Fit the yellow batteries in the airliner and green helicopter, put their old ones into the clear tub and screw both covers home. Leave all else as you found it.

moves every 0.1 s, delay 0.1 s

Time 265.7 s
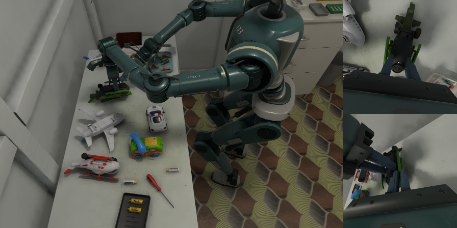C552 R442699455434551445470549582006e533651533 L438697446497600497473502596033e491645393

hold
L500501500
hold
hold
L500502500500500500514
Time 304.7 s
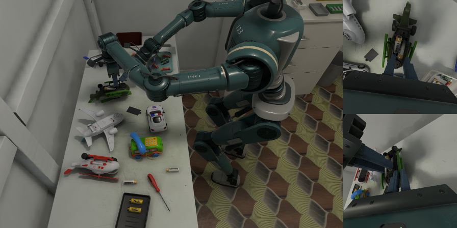C552 R442699454434551445470549582006e533652533 L438695448497600497473503596024e491645394

L500507499
L500504500
L500502500
hold
L500500500500500501496
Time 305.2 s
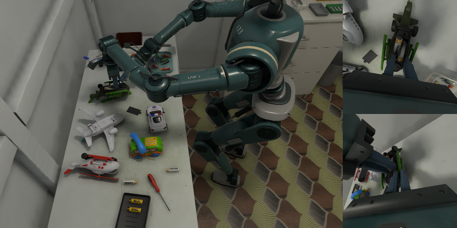C552 R442699454434551445470549582006e533652533 L438697448497600497473503596024e491646394

hold
L500500500500500500496
L500500500500500500496
L500500500500500500496
L500500500500500500496
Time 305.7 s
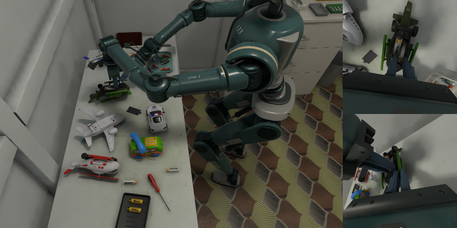C552 R442699454434551445470549582006e533652533 L438697448497600497473502596016e491646394

L500500500500500500496
hold
L500500500500500500496
hold
hold
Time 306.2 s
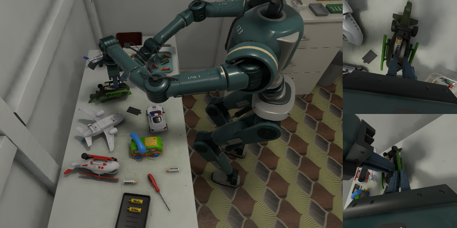C552 R442699454434551445470549582006e533652533 L438697448496600497473502596013e491646394

L500496500
L501491500
L502484500501500499500
L505479501
L515478500500501501500
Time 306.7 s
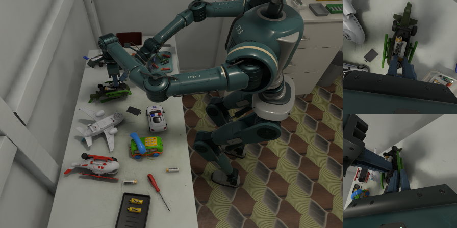C552 R442699454434551445470549582006e533652533 L439692448497600498473502596013e491643393

L527482499500502503500
L540489498500504505500
L551495498499505508500
L556499498499506510500
L558500498499506510500
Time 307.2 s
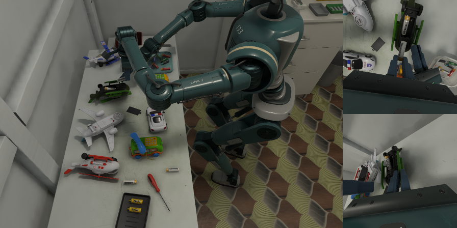C552 R442699454434551445470549582006e533652533 L456685447487599497479500598013e493643381

L558501497499506510500
L557502497498507510500e504500490
L551510498498506509500e501503498
L543521498498504507500e499508503
L533536499499502504500
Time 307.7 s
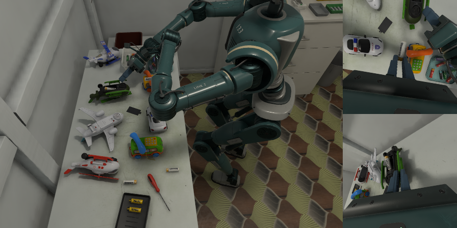C552 R442699454434551445470549582006e533652533 L486687446467594498491499600013e496644373

L523545499500501502500
L515546499500501500500
L509540500
L505528500
L502515500
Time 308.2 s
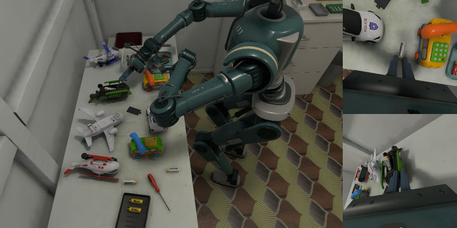C552 R442699454434551445470549582006e533652533 L498709446463593497493500600013e498656375

L501507500
L500502500
hold
hold
L500500500
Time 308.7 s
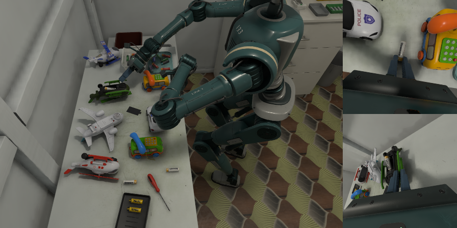C552 R442699454434551445470549582006e533652533 L499713446463593498493500600013e498658375

L500501500
L500503500
L500504500500500501500
L500504500
L500505500
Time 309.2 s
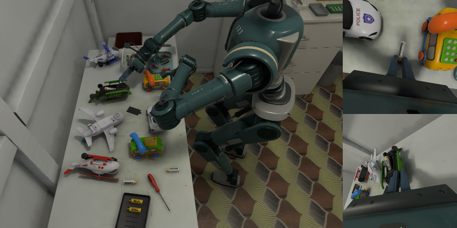C552 R442699454434551445470549582006e533652533 L499714446463593498493500600013e499658375

L500500500
hold
hold
hold
hold
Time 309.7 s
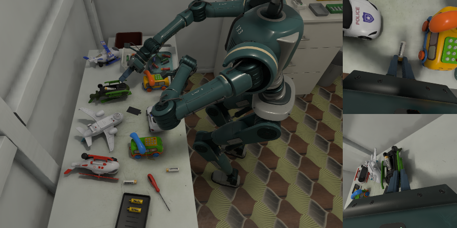C552 R442699454434551445470549582006e533652533 L499714446463593498493500600013e499659375

hold
L500500500500500500515
L499500500500500500508
hold
hold
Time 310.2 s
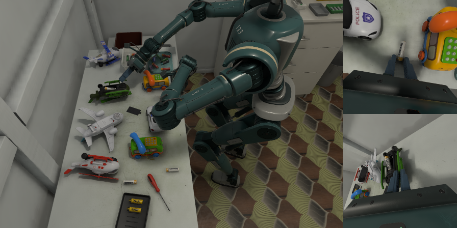C552 R442699454434551445470549582006e533652533 L499714446463593497493500600021e499659375

hold
hold
hold
L501496500500500500504
L501490500500500500503
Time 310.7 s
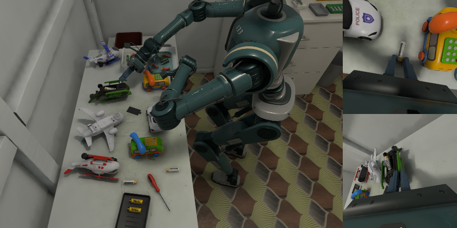C552 R442699454434551445470549582006e533652533 L499714446463593497493500600021e499658375

L501479500
L500467500
L497457500
L492452500e494469501
L479458499500499498500e497464497
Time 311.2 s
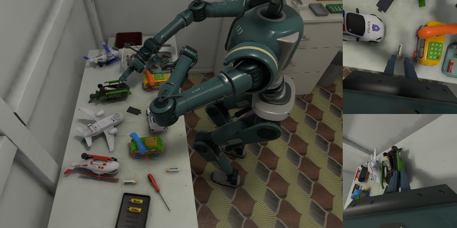C552 R442699454434551445470549582006e533652533 L498697446462593498493500600024e496648375

L466469499500497497500e500473492
L454482498501496494500
L446492497501496492500
L443498497501495491500
L443501497501495491500
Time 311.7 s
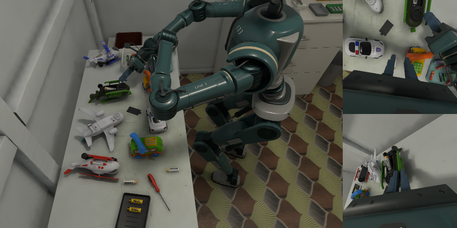C552 R442699454434551445470549582006e533652533 L475685444473596496487500599024e497641372

L443502497501495491500
L443502497501494491500
L445503498501495492500
L447504498500495493500
L452508498500496494500
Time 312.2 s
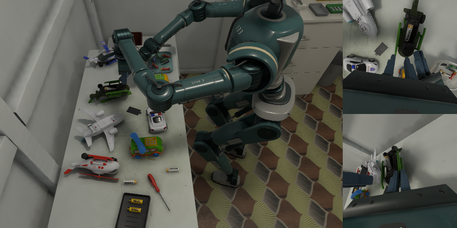C552 R442699454434551445470549582006e533652533 L444686442492600497477501597024e492640386

L459513498500498496500
L473515498
L486513499499499501500
L494509500
hold
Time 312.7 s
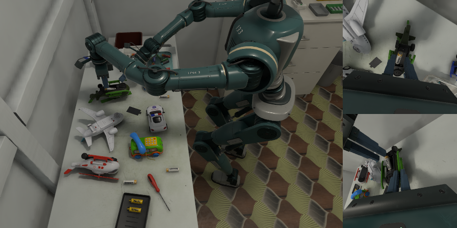C552 R442699454434551445470549582006e533652533 L428692442498600497473502596024e490641398

hold
hold
L500502500
L500504500
L500506500
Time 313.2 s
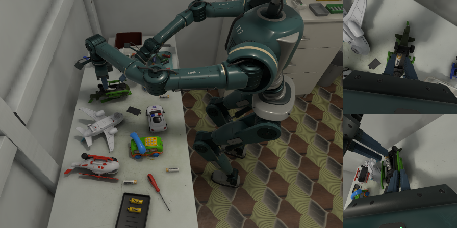C552 R442699454434551445470549582006e533652533 L428692442497600497473502596024e490641398

L500508499
L499509499500501500500
L499507500
L500504500
hold
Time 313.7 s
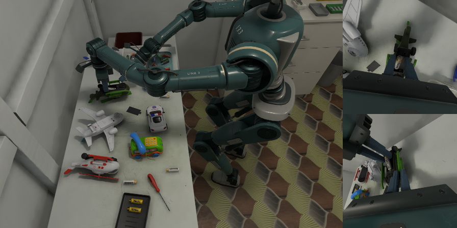C552 R442699454434551445470549582006e533652533 L428697441497600497474502597024e490643398

L500500500
L500500500500500500496
hold
L500500500500500500496
hold
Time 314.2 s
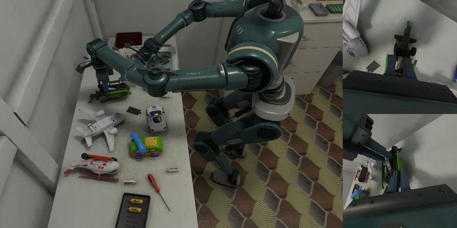C552 R442699454434551445470549582006e533652533 L428697441497600497474502597016e490643398

L500500500500500500496
hold
L500500501500500500496
hold
L500500500501500500496
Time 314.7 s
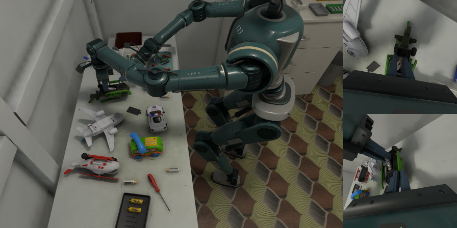C552 R442699455434551445470549582006e533652533 L428697441497600497474503597013e490643399

L500500500
hold
hold
L500496501
L501490500
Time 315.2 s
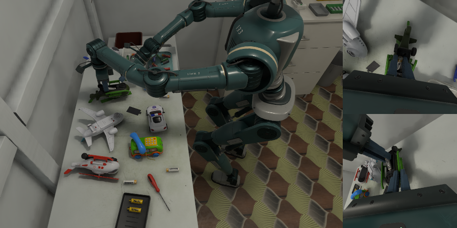C552 R442699455434551445470549582006e533652533 L428697441497600497474502597013e490643398

L502483499
L505478495499500499500
L513480486498506498500
L521484475496515495500
L529491463494527491500
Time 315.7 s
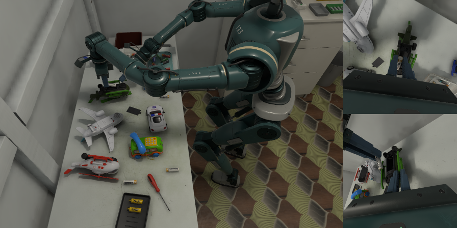C552 R442699454434551445470550582006e533652533 L431688439498600496478503597013e490640394

L534497456493538487500
L537500454493543483500e510495465
Re500501500 L537501454494545481500e511485469
Re500499500 L534506457496541481500e512484471
L530514461497534483500e511490476
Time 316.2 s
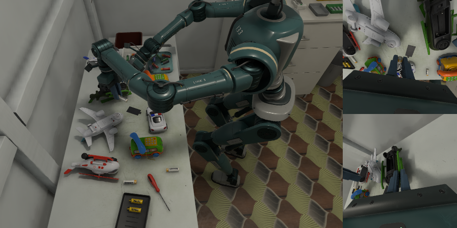C552 R442699454434551445470549582006e533652533 L451686414516596478554510583013e497634371

L524531470499523488500e510504479
L517544479500512493500e508515485
L511548485499505497500e506516490
L506543491
L503530496
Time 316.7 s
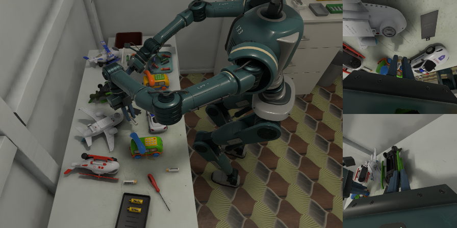C552 R442699454434551445470549582006e533652533 L461706401524593470578501563013e500640364

L502517498
L500507500
L500502500
hold
hold
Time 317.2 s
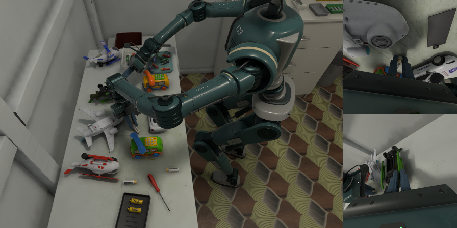C552 R442699454434551445470549582006e533652533 L462713400523593470577501563013e500642365

hold
L500501500
hold
L499503500
L499505501501500500500
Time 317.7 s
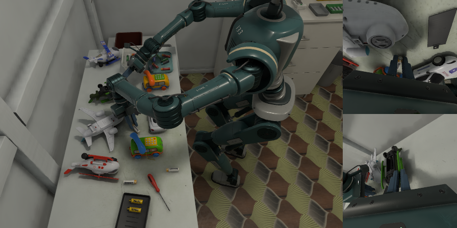C552 R442699454434551445470549582006e533652533 L462713400523593470577501563013e501642364

L500505501
L500505500
L500504499
L500500500
hold
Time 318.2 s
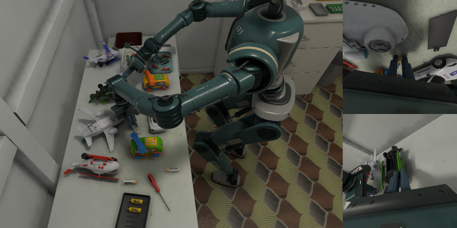C552 R442699454434551445470549582006e533652533 L462715400523593471577500563013e500643365

hold
hold
hold
hold
L501500499500500500514
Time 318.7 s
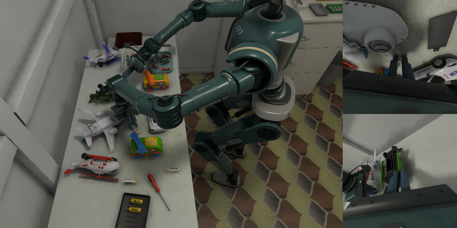C552 R442699454434551445470549582006e533652533 L462715400523593471577500563013e500643365

L501500499500500500508
L500500500
hold
hold
hold
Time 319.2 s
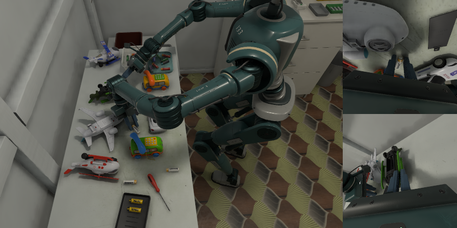C552 R442699454434551445470549582006e533652533 L462715400523593471577500563021e501643365

L500496500
L500489501500500500503
L499478501
L499466500
L500456496
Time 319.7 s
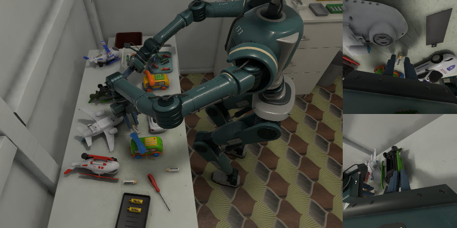C552 R442699454434551445470549582006e533652533 L462707400523593471577500563024e501639363

L501452490500499500500
L503458478500497500500
L505470465501494501500
L507483452501489503500
L508493445501485504500
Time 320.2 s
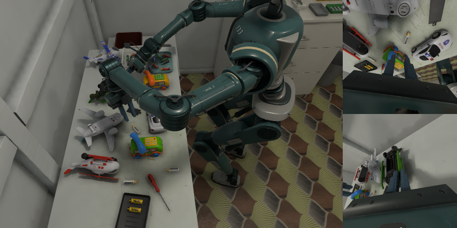C552 R442699454434551445470549582006e533652533 L463686388523594474573501569024e510634351

L508499442502483504500
L508500441502482504500
L508501441502482504500
L508501442502482503503
L509500441502482503500
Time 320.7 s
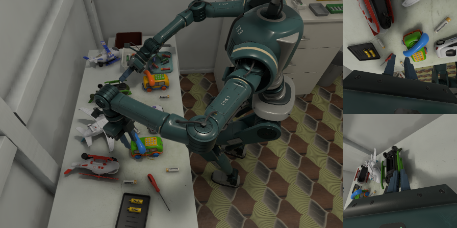C552 R442699454434551445470549582006e533652533 L468685359523596485549503587024e525636339

L509500441501482503495
L508502443501483502500
L507506445502484502500
L507516452501487501500
L506527461500491501500
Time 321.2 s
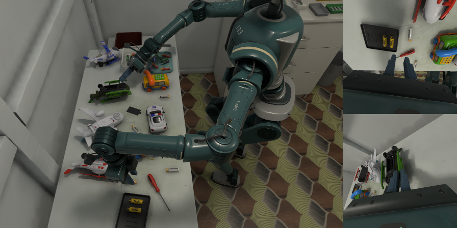C552 R442699454434551445470549582006e533652533 L473687327522598496517500599022e536637333

L503534473500496501500
L502535483
L501527493499500500500
L500516498
L499507500
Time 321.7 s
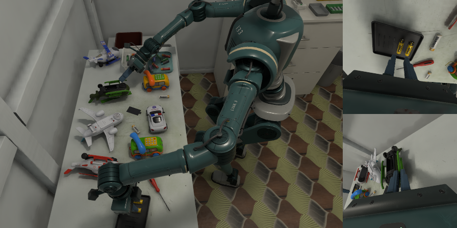C552 R442699454434551445470549582006e533652533 L475703313521598499508500600022e535638333

hold
hold
hold
L493503500
L485508500500501500500
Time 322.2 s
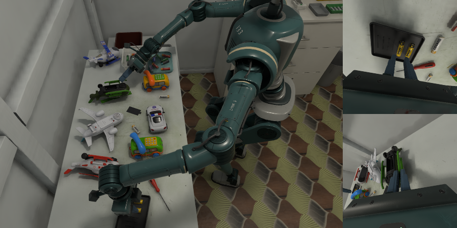C552 R442699454434551445470549582006e533652533 L474705313521598498508500600022e534638334

L481513501500502500500
L482516501
L489515500
L496511500
L499506500
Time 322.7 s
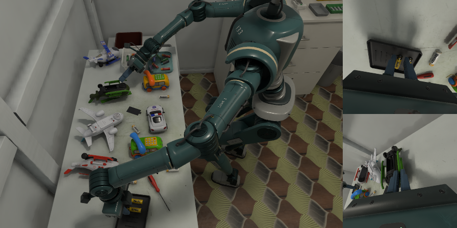C552 R442699454434551445470549582006e533652533 L467712313521598498510500600022e524641340

L500503500
hold
hold
hold
L500500500500501500492
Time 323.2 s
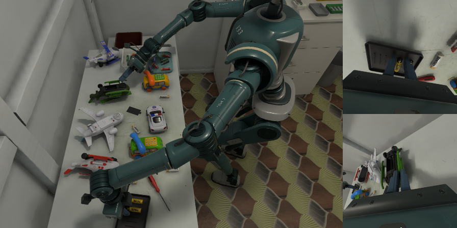C552 R442699454434551445470549582006e533652533 L467713313521598498510500600022e524642340

hold
hold
L500500500500500500494
hold
L500500500500500500495
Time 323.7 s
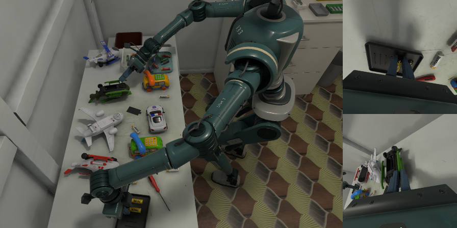C552 R442699454434551445470549582006e533652533 L466714313521598498511500599013e524642340

hold
hold
hold
hold
L500495500
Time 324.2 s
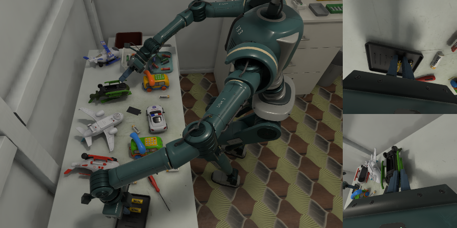C552 R442699454434551445470549582006e533652533 L467714313521598498511500599013e524642340

L500488500
L500476501500499501500
L499465501
L499455503
L498450508
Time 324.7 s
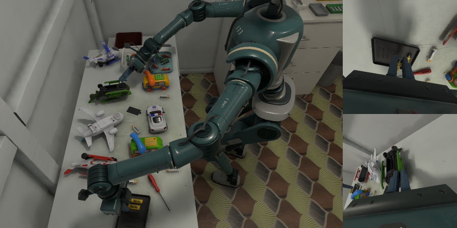C552 R442699454434551445470549582006e533652533 L466701314520598498510500600013e527638338

L495456520500499500500
L490466534499498501500
L485480547499497503500
L483492556499496505500
L482498560499495506500
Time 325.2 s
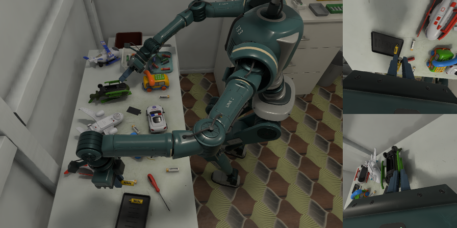C552 R442699454434551445470549582006e533652533 L461682331516599497506502600013e527636338

L481499560499495507500
L481500561499495507500e486496511
L481501561499495507500e483495513
L481500561499495507500
L482500561500495506500
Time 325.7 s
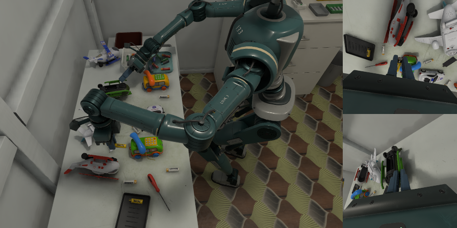C552 R442699454434551445470549582006e533652533 L450682365503600494496506600013e518634344

L481500560500495507500
L481500560499495507500
L481500561499495507500
L481499560500494507500
L482499560500495507500e477496536
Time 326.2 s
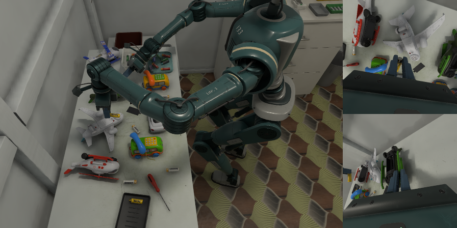C552 R442699454434551445470549582006e533652533 L439682398491599492485507599013e503634360

L482500560500495507500e479495539
L482501560500495507500
L482502558500496507500
L484508551500497506500
L488514540500498504500
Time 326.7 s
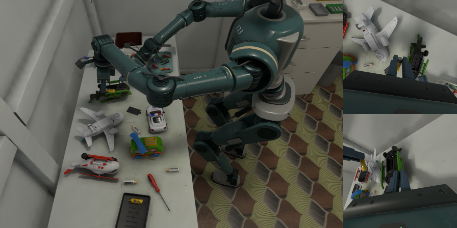C552 R442699454434551445470549582006e533652533 L430682428481598490476505597013e493632380

L492514525
L496511512
L499507504
hold
hold
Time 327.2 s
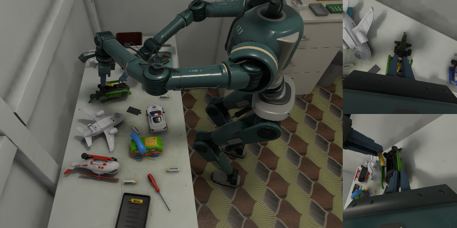C552 R442699454434551445470549582006e533652533 L426689441477597490474504596013e490635392

L500503499
L500506499
L500509500
L500510500501500501500
L500511500
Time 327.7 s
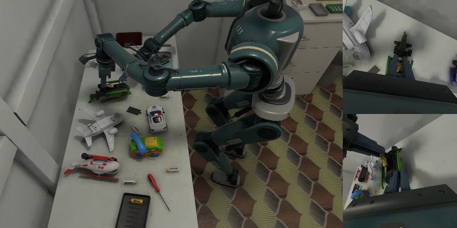C552 R442699454434551445470549582006e533652533 L426691441477597490474504597013e490637392

L501509500
L502507500500500499500
L503505500500500498500
L503503500500500497500
L502501501500500498515
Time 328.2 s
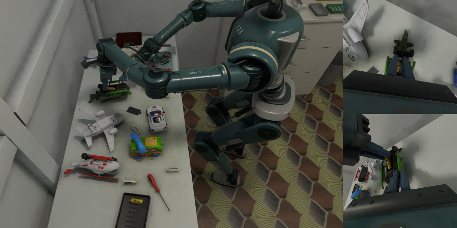C552 R442699454434551445470549582006e533652533 L427696441478597491474503597013e491638392

L501500501500500499507
hold
L500500500
hold
hold
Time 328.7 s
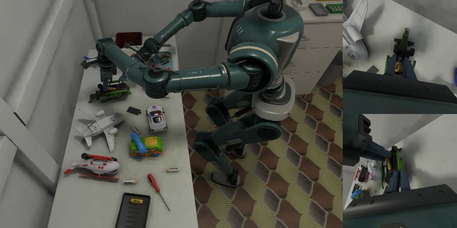C552 R442699454434551445470549582006e533652533 L427696441480598491474504597020e490638392

L500497500
L500492499
L502484494501499500500
L505478485501496500500
L509480469502487500500
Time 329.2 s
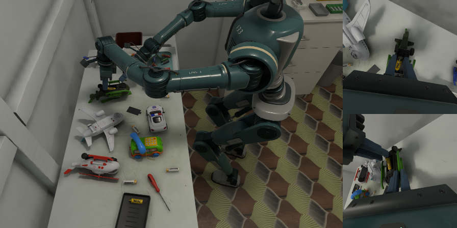C552 R442699454434551445470549582006e533652533 L428691439480598491473503596020e491636388

L513486455504476499500
L516493445506466498500
L518498441507460497500
L519501439507457496500
L519501439506455496500
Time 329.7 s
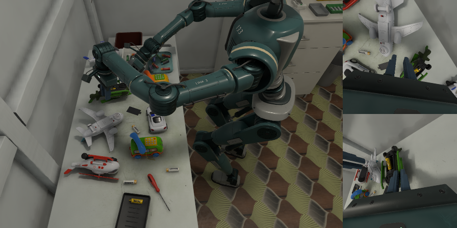C552 R442699454434551445470549582006e533652533 L435685415486599491430497572020e498635369

L520500439504455496500
Re499500500 L520500440503455496500e526498467
L519501439502455496500
L518500440501456496500
L519500440500456496500
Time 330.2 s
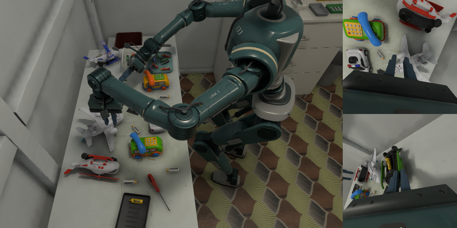C552 R442699454434551445470549582006e533652533 L447686378501600494401500485020e515636346

L519500439498455496504
L519500440497456495500
L519500440496456495500
L519501440495456496500
L518504442495459496500
